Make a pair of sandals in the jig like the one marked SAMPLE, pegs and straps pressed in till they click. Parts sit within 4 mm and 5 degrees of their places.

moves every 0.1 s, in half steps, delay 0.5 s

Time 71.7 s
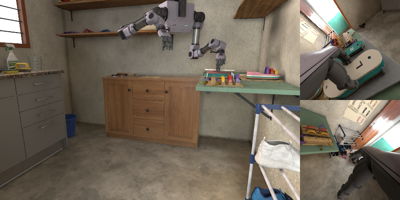C513 R531486619500600500539500408096t515488623i526605624m505606625r484606622l460602603e450454678 L645526674500600498530502595055t515489624i523420625m505417625r488457556l472460551e613496763

L500516500
hold
hold
hold
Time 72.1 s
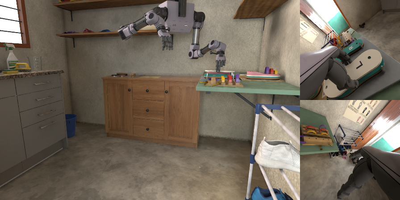C513 R531486619500600500539500408096t515488623i526605624m505606625r484606622l460602603e450454678 L645530674499600499530502595055t515489624i523420625m505417625r488457556l472460551e613496763

Lt500492500i500504500m500505500
Lt499500500i500501500m500501500
Lt500501500i500499500m500499500
hold
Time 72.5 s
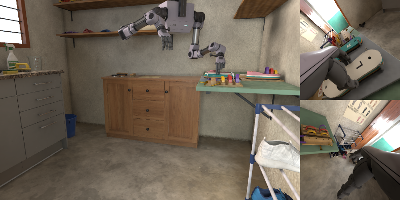C513 R531486619500600500539500408096t515488623i526605624m505606625r484606622l460602603e450454678 L645534674499600499529502596055t515489624i523420625m505417625r488457556l472460551e613495764

Lt501500500i500498500m500499500
Lm500499500
Lt500504500i500495500m500495500r500500501
Lt500508500i501491500m500492500r500502505l500501504
Lt500509500i501489500m500491500r500501505l501503505
Lr500501505l501502506
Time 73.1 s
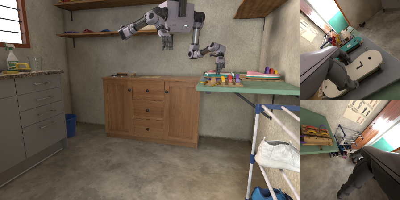C513 R531486619500600500539500408096t515488623i526605624m505606625r484606622l460602603e450454678 L645534674499600499529502596059t515491624i524419625m505416625r488457556l472460551e612495764

Lm500498500r500501506l500501505
hold
L500490500l500500502
L500470500
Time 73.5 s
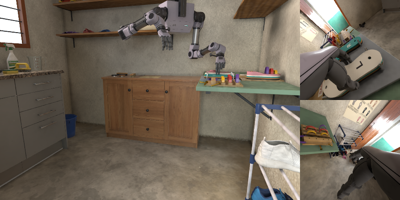C513 R531486619500600500539500408096t515488623i526605624m505606625r484606622l460602603e450454678 L645534674499600499529502596070t515496625i524412626m505410625r488459558l472461553e612495764

L516460505t500499500r500500501
L542466513
L570478525
L589490534
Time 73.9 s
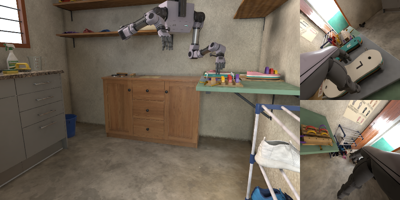C513 R531486619500600500539500408096t515488623i526605624m505606625r484606622l460602603e450454678 L645534674499600499529502596079t515501625i525407625m505406625r489460564l473462558e612495764

L599500537500498500500
L601502536
L598500535500498500500
L601500536
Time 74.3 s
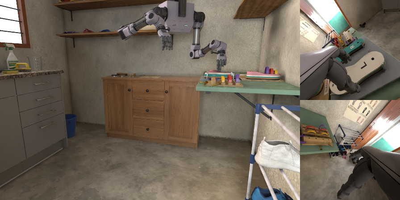C513 R531486619500600500539500408096t515488623i526605624m505606625r484606622l460602603e450454678 L649527675499600499529502596079t515500625i525407625m505406625r489460566l473462559e619495766

L601500536
L601500536500498500500
L599500537
L599500537
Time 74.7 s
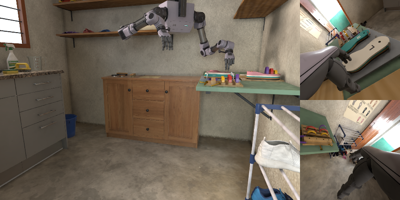C513 R531486619500600500539500408096t515488623i526605624m505606625r484606622l460602603e450453678 L672526684500600499529501596079t515500625i525407625m505406625r489460566l473462559e658481784

L601500536499498498500
L599500537
L601500536500498500500
L601500536
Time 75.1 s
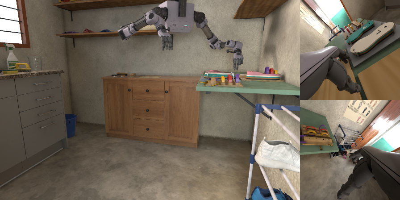C513 R531486619500600500539500408096t515488623i526605624m505606625r484606622l460602603e450454678 L691526691499600499528501596079t515500625i525407625m505406625r489460566l473462559e674466790

L598500535500498500500
L598500535
L582508530
L558522521
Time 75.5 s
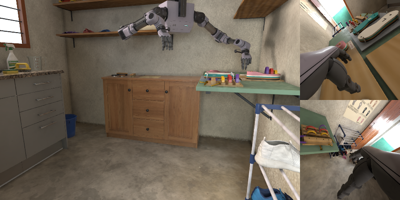C513 R531486619500600500539500408096t515488623i526605624m505606625r484606622l460602603e450454678 L716526700500600499526501596079t515500625i525407625m505406625r489460566l473462559e687450788

L529526511
L510514505
hold
hold
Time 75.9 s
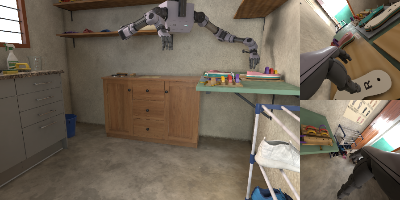C513 R531486619500600500539500408096t515488623i526605624m505606625r484606622l460602603e450454678 L735526706499600498525502597079t515500625i525407625m505406625r489460566l473462559e690451783

hold
L501518502
L501536504
L499542503
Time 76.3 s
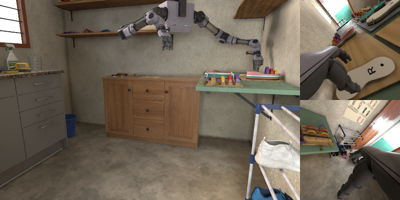C513 R531486619500600500539500408096t515488623i526605624m505606625r484606622l460602603e450454678 L744530710499600498525502597079t515500625i525407625m505406625r489460566l473462559e689455775

L499540503
L501534502
L500526500
L500514500
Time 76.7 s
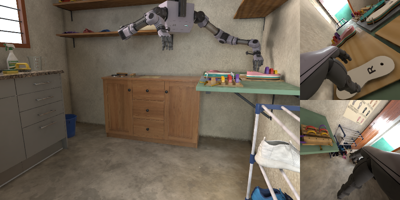C513 R531486619500600500539500408096t515488623i526605624m505606625r484606622l460602603e450454678 L744531710500600499525501597079t515500625i525407625m505406625r489460566l473462559e689456774

hold
hold
Lt500499500i500501500m500502500
Lt500495500i500505500m500505500
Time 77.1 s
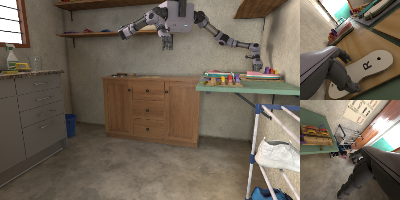C513 R531486619500600500539500408096t515488623i526605624m505606625r484606622l460602603e450454678 L744540710499600498525502597079t515500625i525407625m505406625r489460566l473462559e687461768

Lt500492500i499508500m500509500
Lt500488500i499510500m500511500
Lt500488500i499511500m500512500
Lt500497500i499511500m500504500
Li500499500m500501500
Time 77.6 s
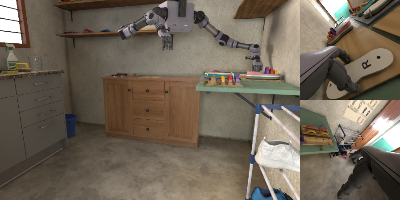C513 R531486619500600500539500408096t515488623i526605624m505606625r484606622l460602603e450454678 L744541710500600499525501597077t515500624i525408625m505407625r489460566l473462559e687461766

Lt500491500i500501499m500502499r500500499
Lt501484500i500503499m500505499r500500497l500500498
Lt501481500i500507500m500508499
L497498499r500500497l500500497
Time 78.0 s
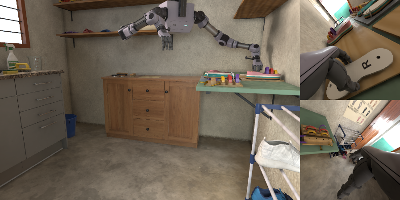C513 R531486619500600500539500408096t515488623i526605624m505606625r484606622l460602603e450454678 L744541710500600499525501597064t515495624i524418626m505414626r489460566l473462559e687461766

L497472499t501481499i499508500m500509499r500500497
L499442496m500510499l500500498
L488422483500502500500t501483499r500500497l500500498
L468422460500504500500r500499497l500500498
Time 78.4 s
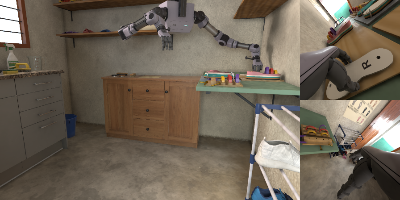C513 R531486619500600500539500408096t515488623i526605624m505606625r484606622l460602603e450454678 L744541711500600499525501597064t515495624i524418625m505414625r489460564l473462558e687461766

L447450437500508500500
L434480421499508503500r500499497l500499498
L429496414499508503500
L432498415498510501500
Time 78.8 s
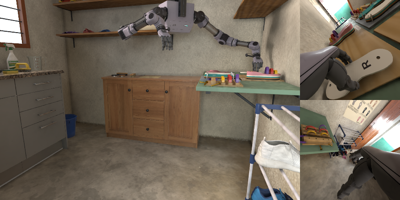C513 R531486619500600500539500408096t515488623i526605624m505606625r484606622l460602603e450454678 L743533710500600499525501597062t515493625i524418626m505414625r489460561l473462555e688458772

L434500417498510501500r500499499l500499498
L431500413500508500500
L429500414500508500500
L429500412500510500500
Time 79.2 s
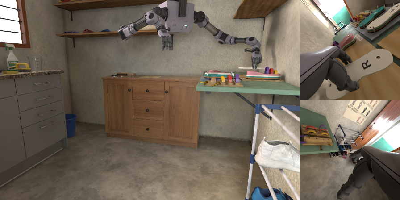C513 R531486619500600500539500408096t515488623i526605624m505606625r484606622l460602603e450454678 L731524695499600499530501595062t515494625i524418626m505414625r488459557l473462553e688457776

L432500417500510500500
L432500415500508500500
L432500415500508500500
L431500413500508500500
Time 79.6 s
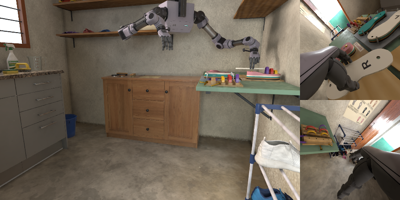C513 R531486619500600500539500408096t515488623i526605624m505606625r484606622l460602603e450454678 L714524674499600499538502593062t515494625i524418626m505414625r488458556l472461551e678472760

L432500415500508500500
L432500417500510500500
L430498416499510498500
L429498414499508498500
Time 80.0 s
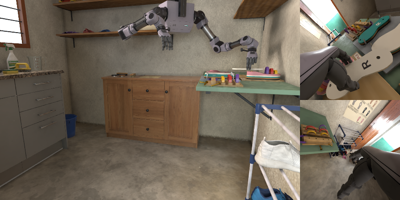C513 R531486619500600500539500408096t515488623i526605624m505606625r484606622l460602603e450454678 L699524655499600499544501590062t515494625i524418626m505414625r488458556l472461551e666480742

L432500415500508500500
L434500417500508500500
L448498433500506500500
L462500456498506501500
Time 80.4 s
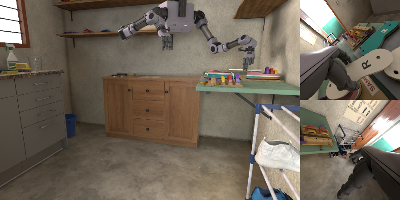C513 R531486619500600500539500408096t515488623i526605624m505606625r484606622l460602603e450454678 L684524637499600499550501586062t515494625i524418626m505414625r488458556l472461551e653481722

L480500479
L494500494
hold
hold
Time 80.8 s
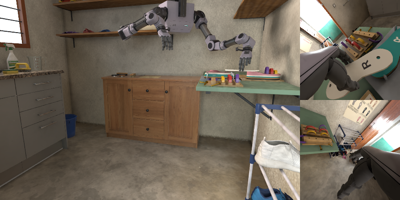C513 R531486619500600500539500408096t515488623i526605624m505606625r484606622l460602603e450454678 L671524621499600499555501584062t515494625i524418626m505414625r488458556l472461551e645477709

B500499500
B498494504
B496483512
B493471522
B491459530
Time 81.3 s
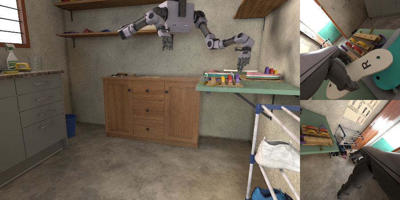C513 R531486619500600500539500408096t515488623i526605624m505606625r484606622l460602603e450454678 L667524616499600499556502583062t515494625i524418626m505414625r488458556l472461551e642474704

B489451536
B487444541
L500500500502500499500 B486439544
B486437546
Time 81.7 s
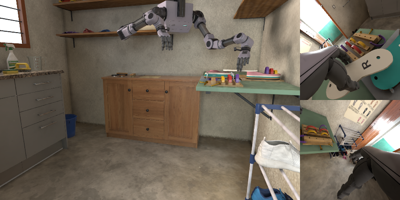C513 R530487618500600500541500409096t515488623i526605624m505606625r484606622l460602603e448454675 L666524619499600498554502584062t515494625i524418626m505414625r488458556l472461551e640474705

B487439545
B488443542
B489447539
B490456533
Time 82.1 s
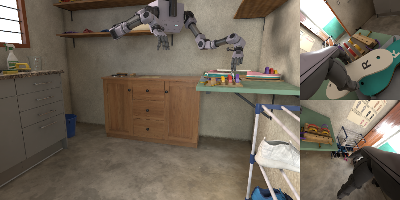C513 R520487609500600500553500415096t515488623i526605624m505606625r484606622l460602603e431454654 L656524628499600499543501590062t515494625i524418626m505414625r488458556l472461551e617474710

B492466526
B494477517
B497488509
hold
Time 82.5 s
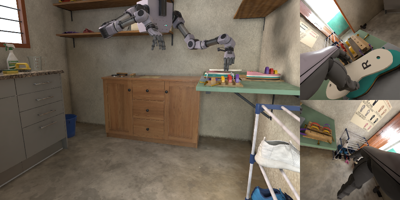C513 R513486600500600500562500422096t515488623i526605624m505606625r484606622l460602603e421454637 L645524635499600499532501595062t515494625i524418626m505414625r488458556l472461551e600474712

hold
hold
hold
hold
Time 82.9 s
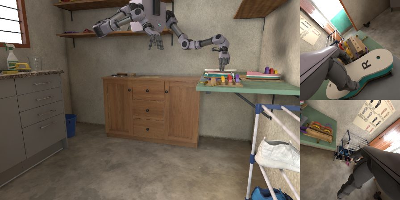C513 R509486594500600500568500426096t515488623i526605624m505606625r484606622l460602603e414454623 L639524638499600499525501597062t515494625i524418626m505414625r488458556l472461551e586474712

hold
L499514498
L497530497
L497534497
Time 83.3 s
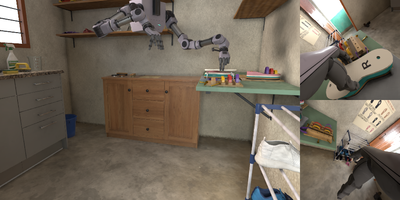C513 R510486594500600500568500426096t515488623i526605624m505606625r484606622l460602603e414454622 L639524639499600499525501597062t515494625i524418626m505414625r488458556l472461551e586474712

L499532498
L500528500
L500520500
L500512500
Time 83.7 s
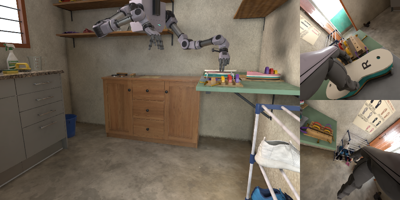C513 R510486594500600500568500426096t515488623i526605624m505606625r484606622l460602603e414454622 L639526638499600499525501597062t515494625i524418626m505414625r488458556l472461551e586474712

hold
hold
hold
Lt501487499i500506499m500507499l500499500
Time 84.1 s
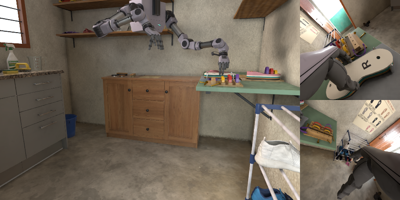C513 R510486594500600500568500426096t515488623i526605624m505606625r484606622l460602603e414454622 L638533638499600499525501597062t515494625i524418626m505414625r488458556l472461551e586473711

Lt500496500i500502500m500503500
Lt500501500i500499500m500499500l500501500
Ll500501500
Li500499500m500499500
Lt501500500i500499500m500499500
Lt500502500i500497500m500497500
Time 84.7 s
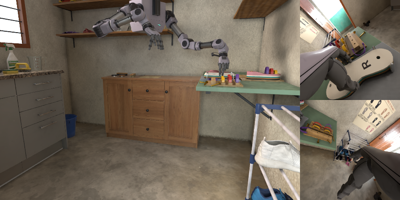C513 R510486594500600500568500426096t515488623i526605624m505606625r484606622l460602603e414454622 L639533638499600499525501597064t515495624i524418626m505414626r488458556l472460551e586473711

Lt500506500i501492500m500494500r500501503l500501502
Lt500505500i501492500m500495500r500501505l500501505
Lt500502500r500501505l500501506
L501496502t500499500r500501506l500501505
L502478506i500499500r500501505l500500504
L505462515r500501504
L516470547
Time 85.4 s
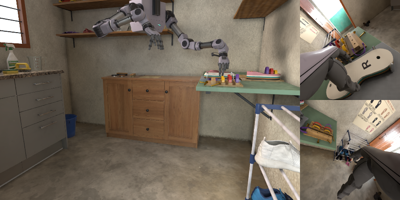C513 R510486594500600500568500426096t515488623i526605624m505606625r484606622l460602603e414454622 L639533638499600499525501597075t515499624i524411626m505408626r488458557l473462552e586473711

L523490583
L527500601
L529502600
L531502599
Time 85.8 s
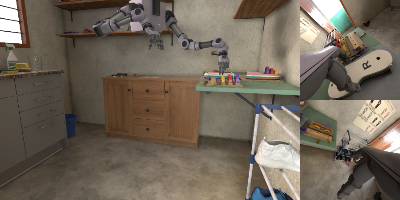C513 R510486594500600500568500426096t515488623i526605624m505606625r484606622l460602603e414454622 L639530639500600499525501597078t515500624i525408626m505407626r489460565l473462558e586474711

L530502604
L530502604500498500500
L530502602
L530502602
